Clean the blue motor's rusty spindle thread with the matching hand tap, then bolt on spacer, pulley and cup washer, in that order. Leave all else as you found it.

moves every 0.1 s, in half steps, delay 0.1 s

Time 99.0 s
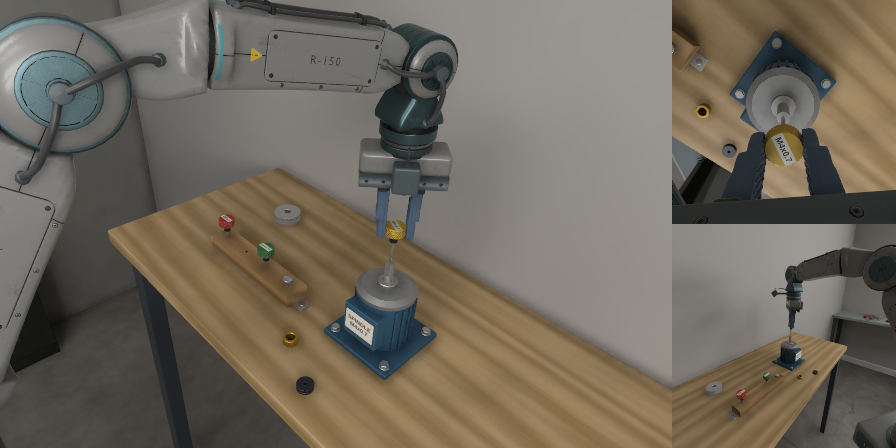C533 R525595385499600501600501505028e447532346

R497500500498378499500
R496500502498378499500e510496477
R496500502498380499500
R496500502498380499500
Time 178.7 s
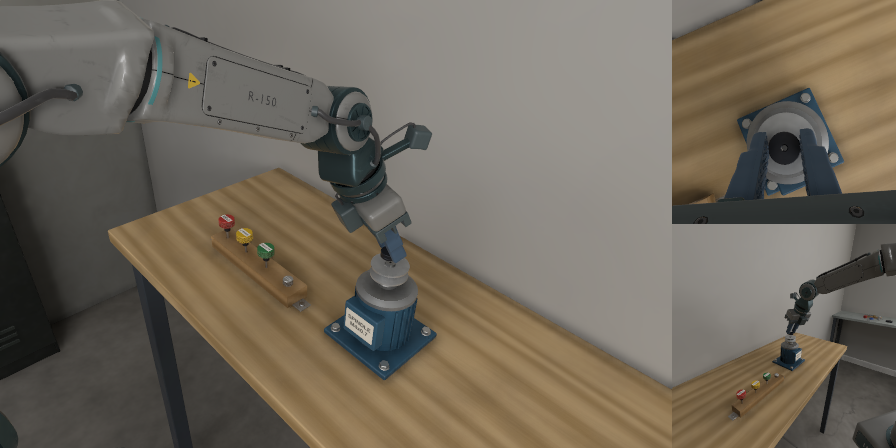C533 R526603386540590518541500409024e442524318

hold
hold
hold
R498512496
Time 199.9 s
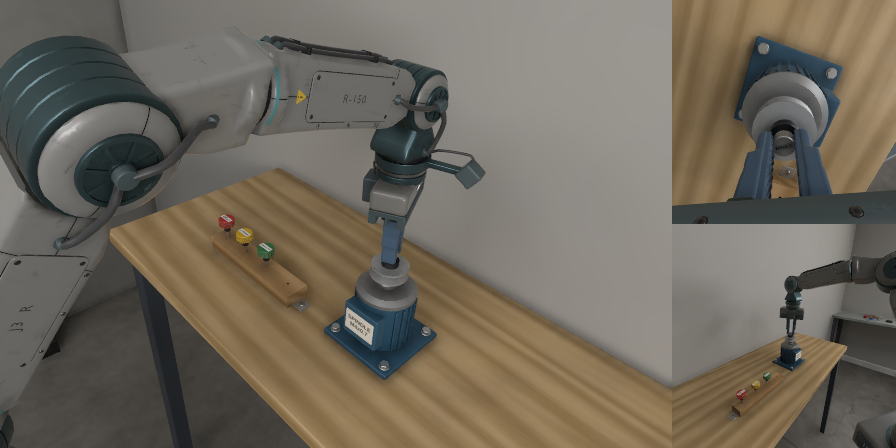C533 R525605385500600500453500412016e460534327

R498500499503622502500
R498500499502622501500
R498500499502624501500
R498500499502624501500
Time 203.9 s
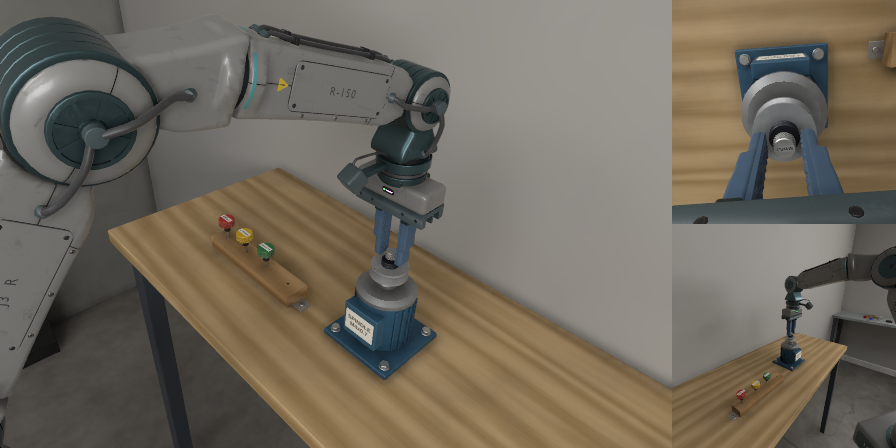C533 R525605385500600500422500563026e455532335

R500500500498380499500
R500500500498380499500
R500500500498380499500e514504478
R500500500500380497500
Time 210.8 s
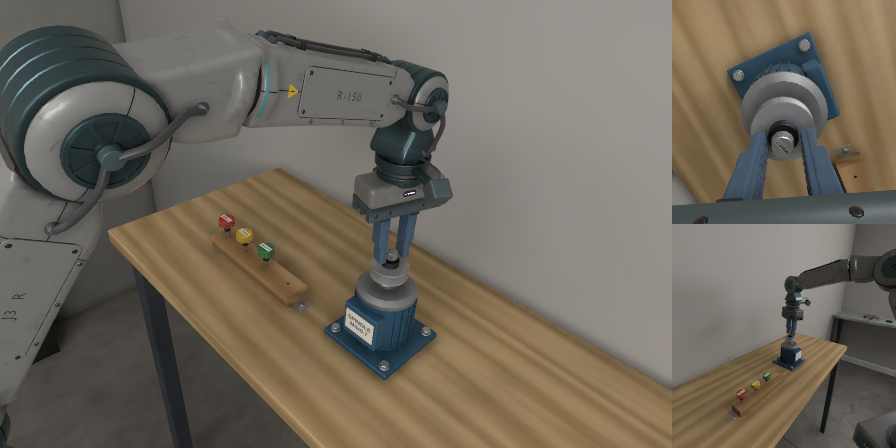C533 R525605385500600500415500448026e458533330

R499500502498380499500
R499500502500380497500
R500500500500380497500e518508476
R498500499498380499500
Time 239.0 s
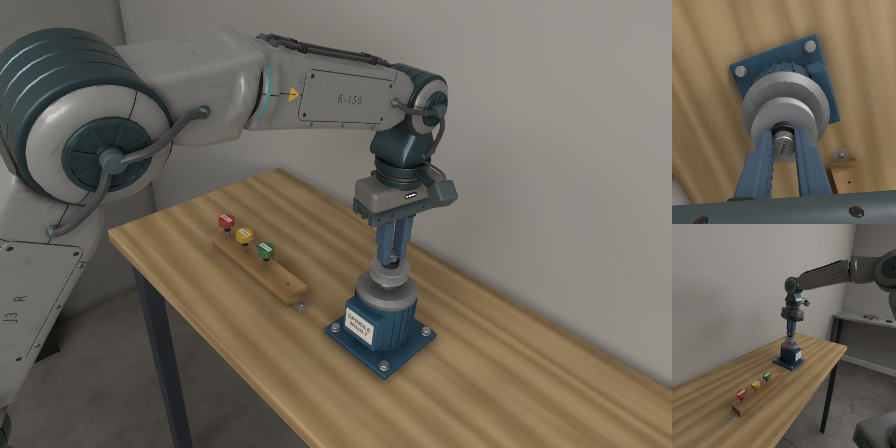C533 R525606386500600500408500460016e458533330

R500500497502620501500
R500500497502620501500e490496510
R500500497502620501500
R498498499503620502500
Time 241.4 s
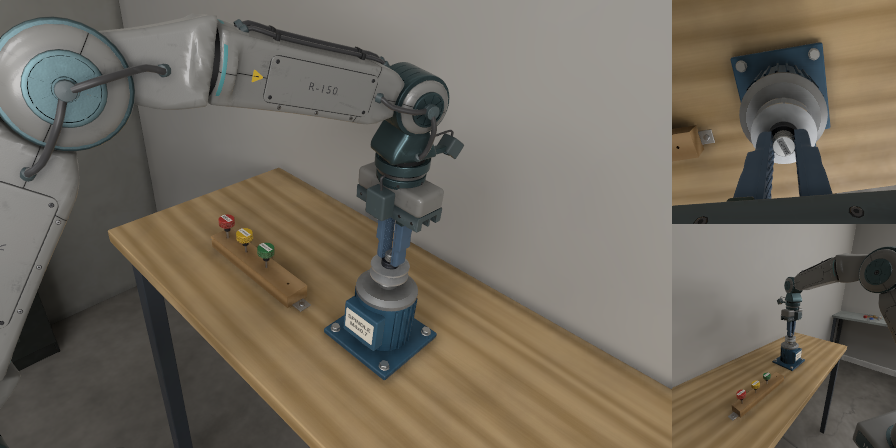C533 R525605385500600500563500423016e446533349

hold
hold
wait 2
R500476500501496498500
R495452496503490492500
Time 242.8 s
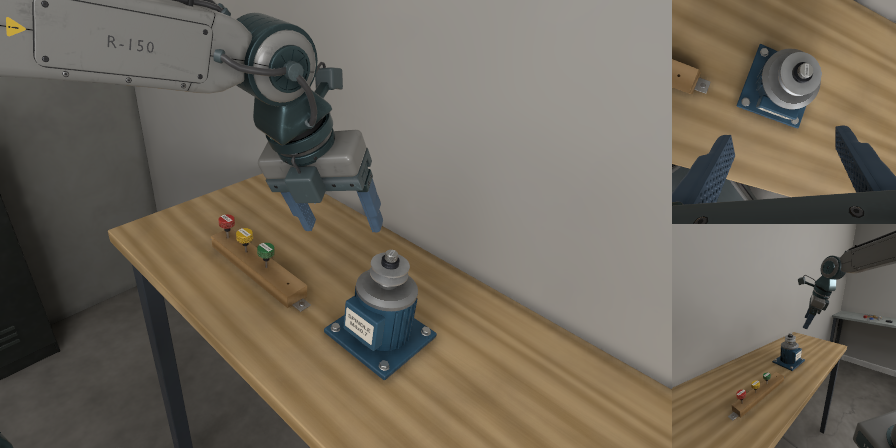C533 R505585373534591522591474467080e414519312

R500502500500500500500
hold
hold
hold
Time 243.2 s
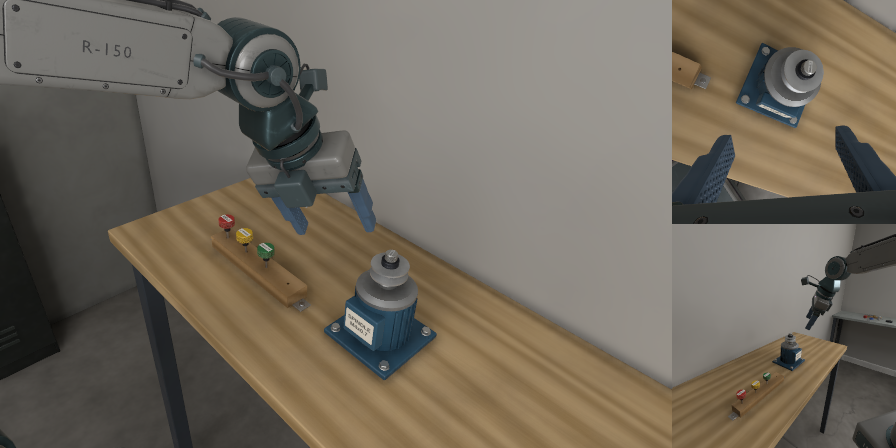C533 R504585372536591523591472469080e412519309

hold
hold
hold
hold
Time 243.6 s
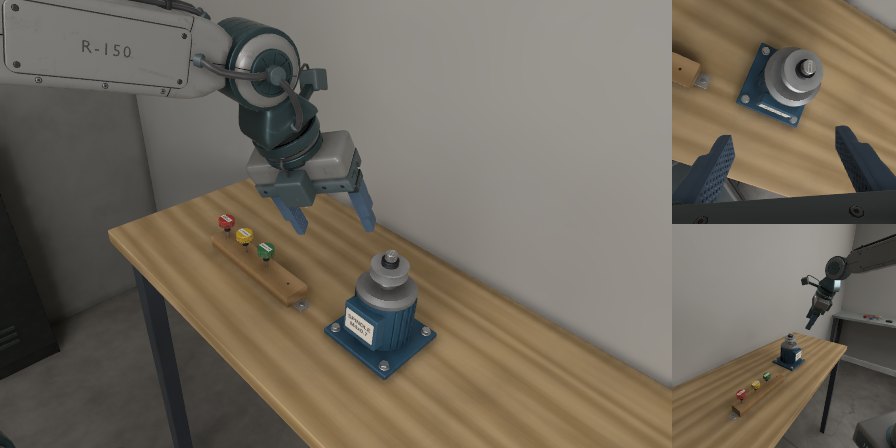C533 R504585372536591523591472469080e412519309

hold
hold
hold
hold
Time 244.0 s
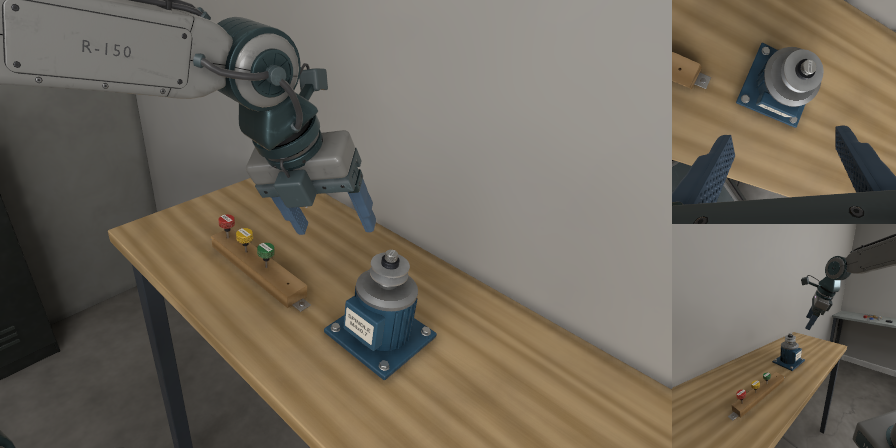C533 R504585372536591523591472469080e412519309

hold
hold
hold
hold
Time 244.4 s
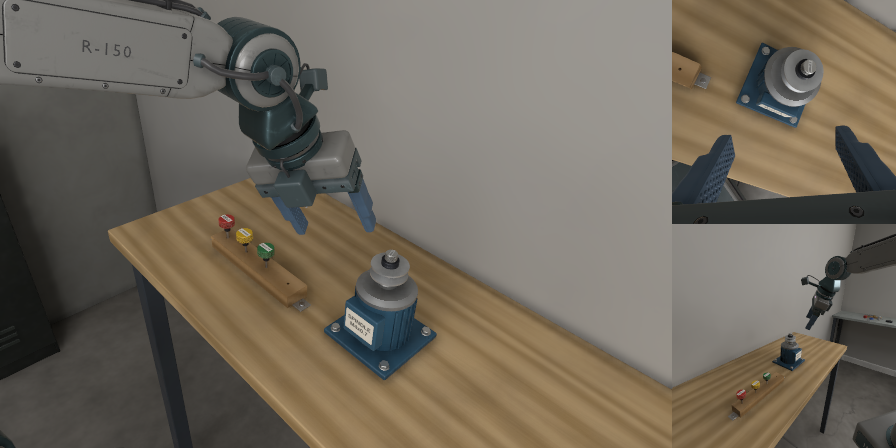C533 R504585372536591523591472469080e412519309

done
